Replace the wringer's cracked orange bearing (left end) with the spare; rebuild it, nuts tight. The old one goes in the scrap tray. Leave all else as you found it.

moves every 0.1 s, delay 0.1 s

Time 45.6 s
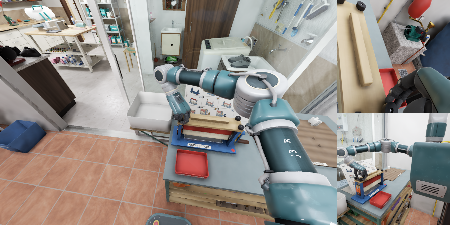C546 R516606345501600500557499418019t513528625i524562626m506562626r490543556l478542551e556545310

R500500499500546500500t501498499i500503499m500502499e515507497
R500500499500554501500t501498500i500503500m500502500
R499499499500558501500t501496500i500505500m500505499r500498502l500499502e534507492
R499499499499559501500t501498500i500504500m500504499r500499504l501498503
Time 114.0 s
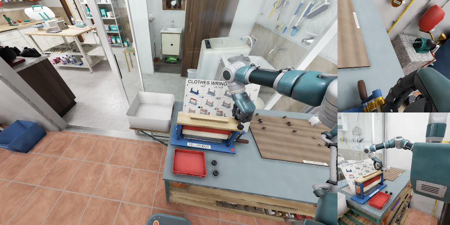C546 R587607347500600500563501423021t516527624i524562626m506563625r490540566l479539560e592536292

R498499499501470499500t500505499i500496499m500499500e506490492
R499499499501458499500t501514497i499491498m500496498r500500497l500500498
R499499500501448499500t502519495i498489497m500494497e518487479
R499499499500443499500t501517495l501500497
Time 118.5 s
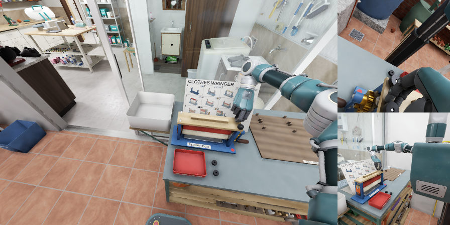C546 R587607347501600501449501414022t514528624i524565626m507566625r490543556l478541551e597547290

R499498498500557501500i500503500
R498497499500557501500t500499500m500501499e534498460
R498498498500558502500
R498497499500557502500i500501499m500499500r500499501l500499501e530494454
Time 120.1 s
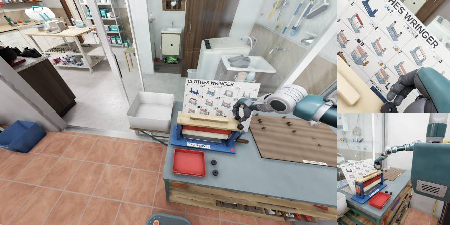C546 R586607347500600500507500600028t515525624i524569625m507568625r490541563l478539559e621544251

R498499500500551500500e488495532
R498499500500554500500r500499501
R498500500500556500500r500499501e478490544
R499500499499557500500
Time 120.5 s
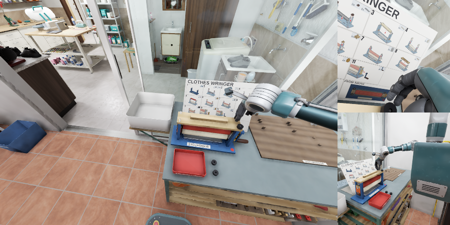C546 R586607348499600501571500570028t515525624i524568625m507568625r490541565l478539559e615542265

R499500499499557500500
R499500499498557500500e471500541
R498500498498556501500e470500538
R498500498498556501500e469495534
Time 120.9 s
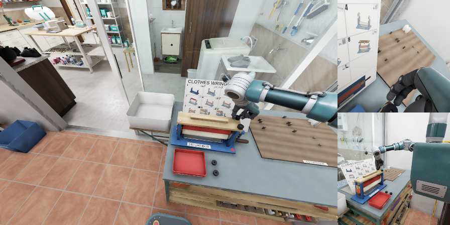C546 R587607348500600501600500497028t515525624i524568625m507568625r490540566l478539559e604541282

R498500498499557500500e469491529
R498499499499553500500e471491525
R498498499499534500500
hold
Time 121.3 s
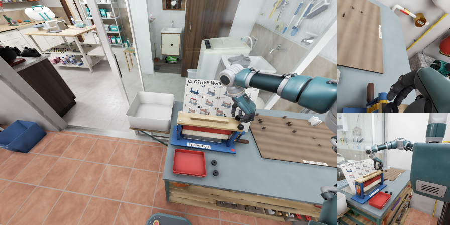C546 R587607347500600501571501429028t515525624i524568625m507568625r490540566l478539559e594538291

R499499498500502500500
hold
hold
hold
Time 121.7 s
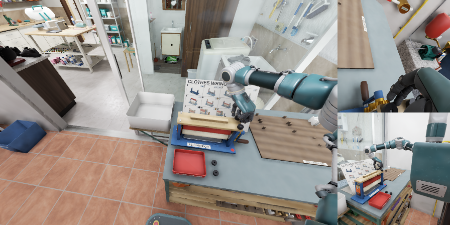C546 R587607347500600501567500426028t515525624i524568625m507568625r490540566l478539559e594538291

hold
Rt500504500i500496500m500496500
R499500499500499500500
R499500499500497500500m500496500
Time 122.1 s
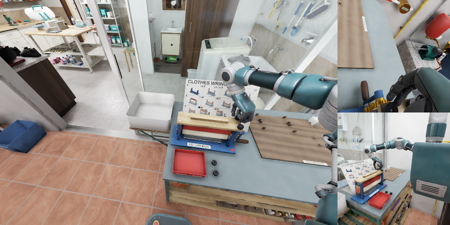C546 R587607347500600501567500426023t515528624i524566625m507566625r490540566l478539559e594538291

R499500499500496500500t500503500i500496500m500496500
R499499499500493500500t500498500m500501500
R499499499500489500500i500499500m500501500
R498499499500479500500t500504499m500498499e505494494
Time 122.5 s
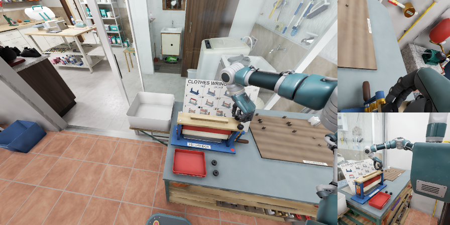C546 R587607347500600500575500433022t515527624i524563625m507565625r490540566l478539559e595538290

R498499499501469499500t501509498i499498499m500495499r500500497l501500498
R499499499501458499500t501513497i499496498m499493498
R499499499500450500500i499495499l501500497e520489476
R499498499500446500500t499509498i500496499m500495498r500500497
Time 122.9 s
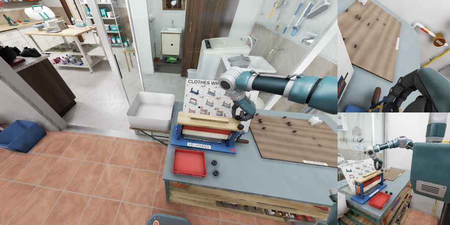C546 R587607347500600500599500483018t516530624i523563624m506563625r490540563l479539557e601534283

R499498498501444499500t499510497l500500498
R499498498501444500500r500500497l500500498
R499498499501444500500t499512497i499496499m500494498r500500497l500500498
R500498499501444500500l500501498
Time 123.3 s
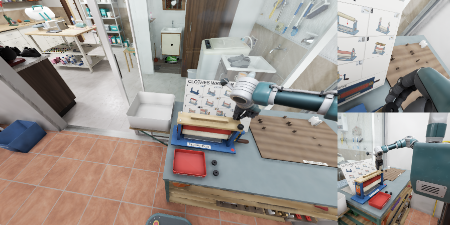C546 R586607347500600499581501559018t516530624i524562625m506563625r491540560l479539554e613534268

R500497499501445500500t498511497r500501497l500501498
R500497499501449500500
R500498500502453500500
R500498500502457500500r499501499l500501499
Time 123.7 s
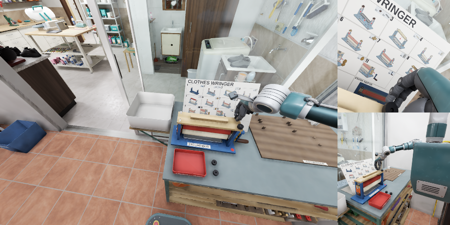C546 R586607347500600499519501598018t516530624i523563625m506564625r491541557l479540552e620540252

R501497500501461500500e505504486
R501497500500464500500
R501497501501464501500r500501499l500501499e502512499
R501497501501463501500e502522503
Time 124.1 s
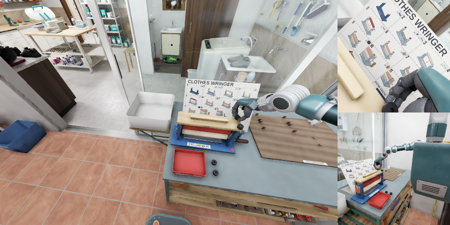C546 R586607347501600500465501594018t516530624i523563625m506563625r490542556l478542552e622543249

R501497501501462501500e500526509
R500498501500459500500
R500498501500453500500t496511497
R500498501500448501500
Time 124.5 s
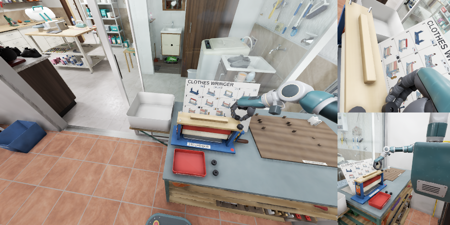C546 R586607348502600500419501558018t517531624i523563625m507564625r490542556l478542551e620551257

R499498500500446501500
R499498500500445501500
R499499500499444500500
R498499500499443500500
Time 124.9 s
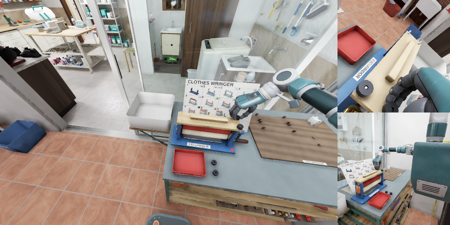C546 R587607348500600501401501484018t516532624i523564625m507565626r490542556l478542551e611555275

R498499500499443500500t497509497i500494498m499491496
R498499500499444500500
R497499499499446499500
R497499499500446499500
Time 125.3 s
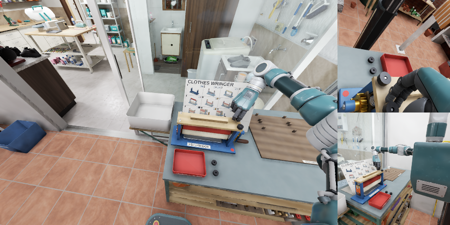C546 R587607348500600501443501418017t515531624i524563625m506564625r490542556l478542551e597554290

R497499499500445499500e474466519
R498499499500452499500
R498499499499472499500
hold
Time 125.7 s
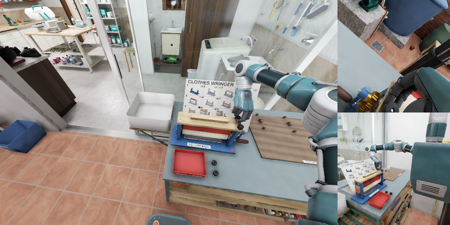C546 R587607348500600501502501400017t515531624i524562625m506564625r490542556l478542551e592544294

Rt498508498i499498500m500493498r500501500
Rt498506498i499499500m501494498
hold
hold
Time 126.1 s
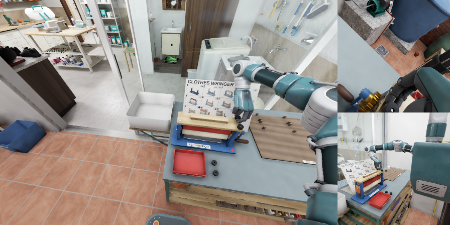C546 R587607347500600500502500400018t514530624i524563625m507564625r490543556l478542551e591544294

R497500498
hold
hold
R497499498500506500500m499495498
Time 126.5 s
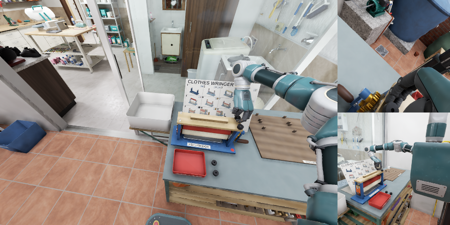C546 R586607347500600500502500400018t515530624i524563625m507564625r490543556l478542551e591544294

R497499498500513500500t499503500i500499500m500498500e499503501
R497500499500523501500t500499500i500501500m500501500
R497499499500533501500
R498500499500544500500t500498500i500502500m500502500e511507491
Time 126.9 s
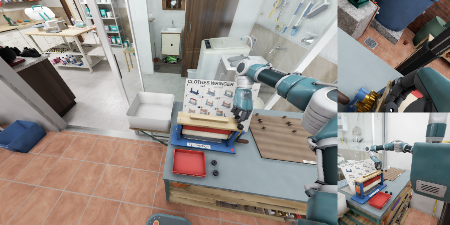C546 R586607347500600500472500404021t514528624i524564625m507565625r490543556l478542551e592546293

R499499499500551500500t500498500i500502500m500502500
R500499498500554500500e527502475
R500498498500555501500
R500498498500556501500i500501500m500501500e534498461
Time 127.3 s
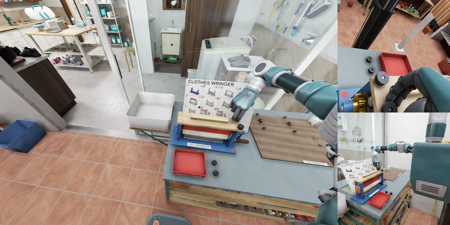C546 R586607347501600500414501449025t514527624i524566625m507567625r490543556l478542551e603547284

R499498498500556501500i500502500m500502500r500500503l500500503
R499498498500556500500t501499500r500498506l501498505e531495453
R499498499501555500500r500498504l501497506
R499498499501554500500m499500500r500498506l500498503e522493454
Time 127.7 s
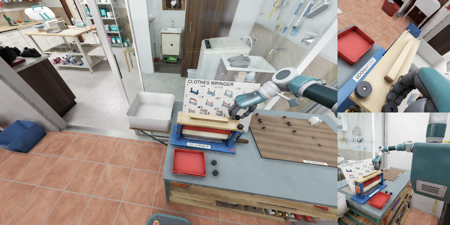C546 R586607347501600499403501525027t515526624i524568625m507569625r490542561l479540555e615545266

R499498499501553501500l500500502
R498498499501547501500r500499504l500500502
R498499499501540500500l501499502e506488477
R498499499501536500500r500500502l501499502
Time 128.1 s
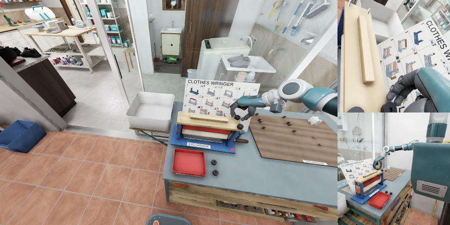C546 R586607348500600499440500580028t515526624i524568625m506568625r490540565l478539558e620541253

R498499499501535500500e502491488
R498500498500534500500l500500501e502500493
R498500498500534500500e502506497
R498499499500536500500e502514502
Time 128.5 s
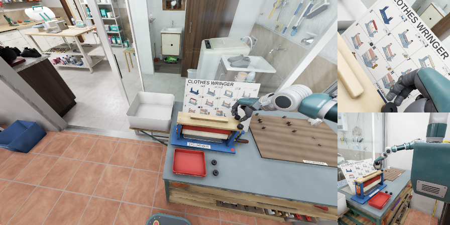C546 R586607347500600500485500599028t515526624i524568625m506568625r490540566l479539560e621539250

R498499499500540500500e500516509
R499500500500544500500
R498500500500549500500
R498500500500553500500
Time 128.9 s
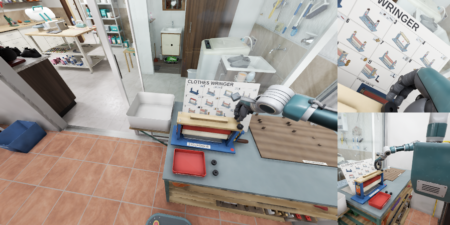C546 R586607348499600500545500589028t515526624i524568625m506568625r490540566l479539560e619543256

R498500500499556500500
R499500499499556500500e474492546
R498500499499556500500e471491545
R499499499499556500500e470493541
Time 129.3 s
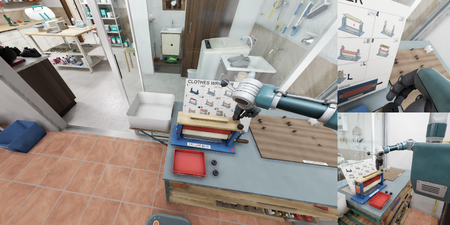C546 R586607348499600501595500531028t515526624i524568625m506568625r490540566l479539560e610540274

R498499499498556500500
R498500498498556500500e471504534
R498501498498556500500e470495529
R499499498499552500500e472493525
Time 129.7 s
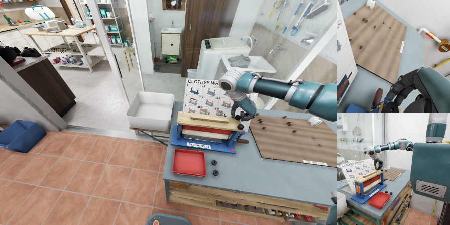C546 R586607347500600500589500454028t515526624i524568625m506568625r490540566l479539560e598539287

R498497499500533500500
R498499499500513500500
hold
hold
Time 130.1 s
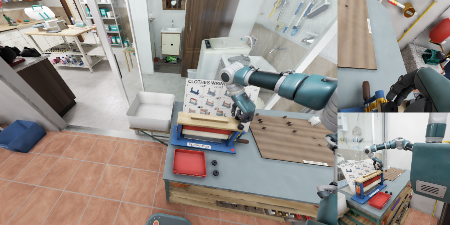C546 R586606347500600501571500430028t515526624i524568625m506568625r490540566l479539560e594538290

R499499499t500501500i500498500m500497500
R500499499500499500500t500503500i500495500m500495500
R500499498500497501500
R500499498500496501500t500503500i500495500m500495500
R500499498500493500500t500498500i500495500m500495500
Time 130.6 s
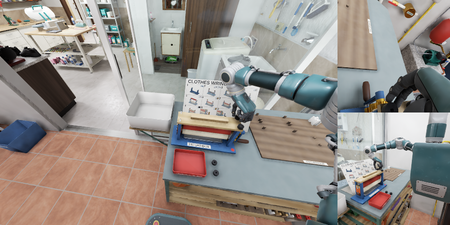C546 R587606347499600500573501432022t515527624i524564625m506564625r490540566l479539560e595538290

R499499499500489499500i500495500m500495500
R499499499500479500500i500495500m500500499
R498499499501469500500t500506499i499499499m500499499r500500499e510492489
R499499499501458500500t500512498i499497498m500497498r500500497l500501498
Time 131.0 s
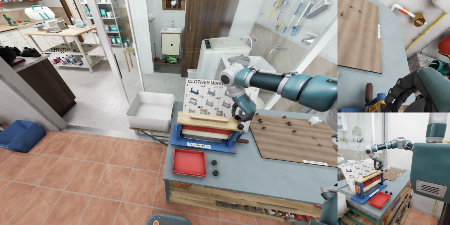C546 R587606347499600500586501450021t515525624i524560626m506561625r490540566l479539560e598536287

R498499499501450500500t501515497i498495498m500494498l501500497e521490475
R499499499501445499500t500513497i499493498r500500497
R499498499501444499500i499492498m500494498r500500497l501501497
R499498499501444500500l501500497e529502458
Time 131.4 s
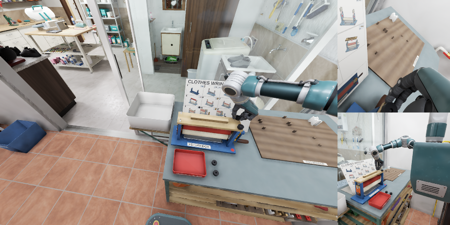C546 R587607347500600500598500519018t516528624i524562626m506561625r490540563l479539557e608534275

R499498499501444500500r500500497e530513455
R499498499501444500500r500500497l500500498
R499498498501445500500
R499498498501450500500r499501497l500500498
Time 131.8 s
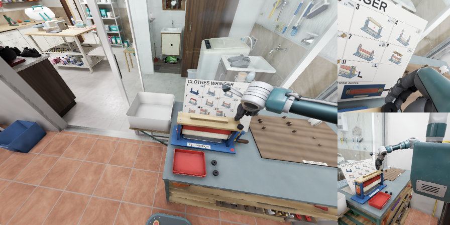C546 R586607347500600499555501584018t516529624i524562626m506560625r491540560l479540554e618539257

R499498498501456500500
R499498498501459500500i498491497l500501498
R499498498501461501500
R500498498501463501500t499510497m500493497r500501499
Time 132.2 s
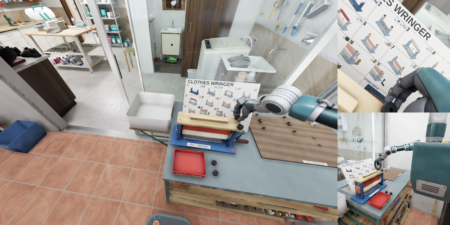C546 R586607347501600500494500600018t516529624i524563626m506561625r490541557l479540552e622543248

R500497499500463501500
R500498499500462501500r500501499l500501499e499516509
R500498499500461501500e498524514
R500498498500457501500e495525522
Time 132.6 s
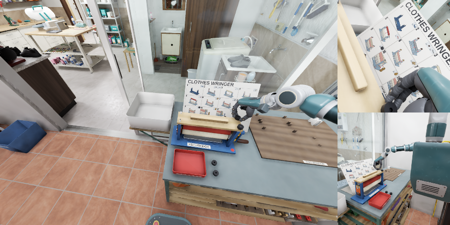C546 R586607347501600500443500582018t516529624i524563626m507561625r490542556l478541551e622549251

R500498498500451501500
R500499498500446501500
R499499498500444500500
R499499498499444500500
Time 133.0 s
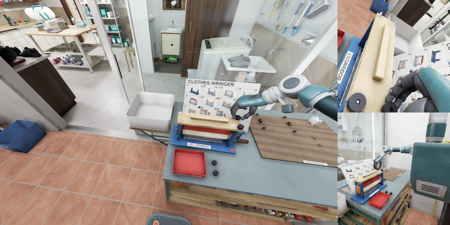C546 R587607347500600501403500525018t516530624i524563626m507562626r490542556l478542551e616555266

R500499498499444500500
R500499498499443500500
R500500498499443499500
R500500498499446499500
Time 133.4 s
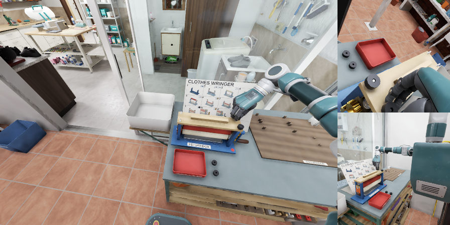C546 R587607347499600502415500448018t515530624i524563626m507562626r490542556l478542551e603556285

R500500498499450499500
R500500498499451499500e471466523
R500499498499449499500e475464517
R500499498500452498500
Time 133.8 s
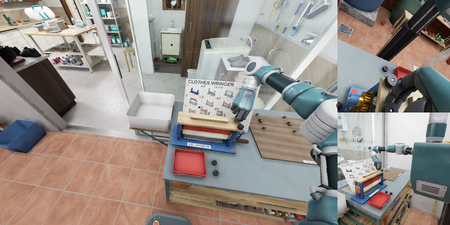C546 R587606347499600501471501404018t514529624i524562626m507561625r490542556l478542551e593545294

R499500498500469499500t502510498m499492497r500501500
hold
hold
Rt502512497i499494498m500495498
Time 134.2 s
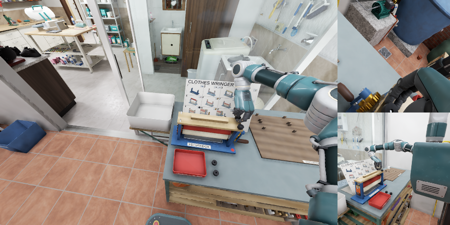C546 R587607347499600501508501400018t514528624i523561625m506560625r490543556l478542551e592544294

R498499499500500500500
hold
hold
hold
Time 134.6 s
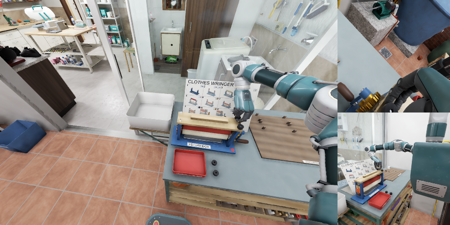C546 R587607347499600501509501400018t515528624i523561625m506560625r490543556l478542551e592543294

R499499499500500500500
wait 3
R499499499499507499500t502511498
R500500500499514499500t501505499i500497499m500497499
R500500500499524500500t501500500i500501500m500501500e497505503
R500500499500533500500t501499500i500501500
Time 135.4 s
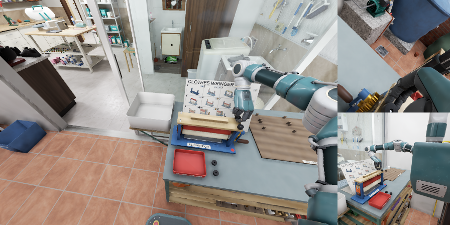C546 R587607347500600500496500400018t514528624i524562625m506561625r490543556l478542551e591545294

R500499499500543500500t501498500i500502500m500501500
R499500499500550500500t501497500i500502500m500501499
R499499499500554501500t500496500i500504500m500502499e524504480
R498499499500555501500t500498500
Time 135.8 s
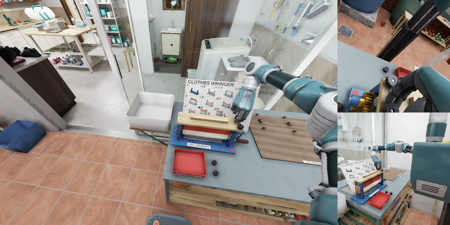C546 R587607347500600500438500421025t515525624i524564626m506566626r490543556l478542551e598547289

R498498499500555501500
R498497498500555501500t500501500e534497458
R499497498500555501500
R499497499500555501500e528494453
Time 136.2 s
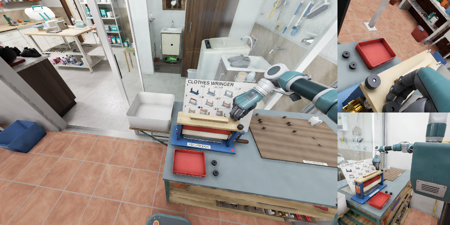C546 R587607347500600500401500487028t515524624i524567626m506567625r490543556l478542551e612546272

R499498499500555501500m500498500
R498498499500554500500
R498499499501549500500e513491465
R498499499501544501500
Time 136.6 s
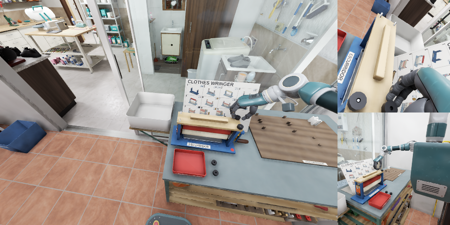C546 R587607347500600499419501559027t515525624i524567626m506566625r490543556l478542551e620542256

R498498499501540501500
R498499499501537500500
R497499499500535500500i500501500m500502500r500500501l500500501e501494493
R497499498499534501500m500503500r500499502l500499501e502503495
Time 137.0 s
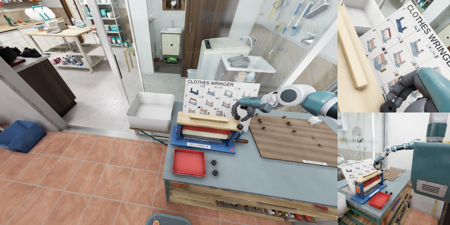C546 R587607347500600500463500593026t515525624i524567626m506565625r490543556l478542551e621538250

R498500498499536500500e502511500
R499500499500538500500m500502500l501497503e501515505
R499499500500541500500r500497504l501499505e498512513
R499500500500547500500r500499506l501499504
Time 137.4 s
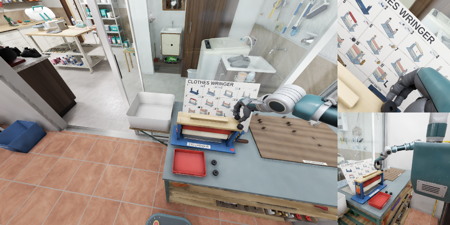C546 R586607347499600500514500599028t515525624i524568626m506568625r490542558l478539553e621543252

R498500500500552499500
R497500500499554499500r500501503l500500502
R498499500499554500500r500500502e477491544
R498500499499555500500r500500502l500500502
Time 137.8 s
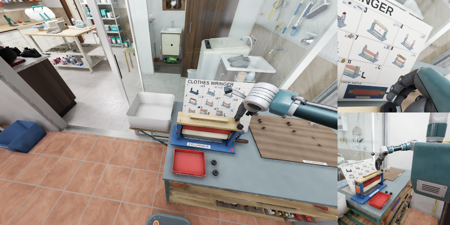C546 R586607347499600500576500565029t515525624i524568626m506568625r490541564l479539557e614541267

R499500499499555500500l500500502e471491542
R498500498498555500500r500500501
R499499498498555500500
R498500498498554500500e472503532
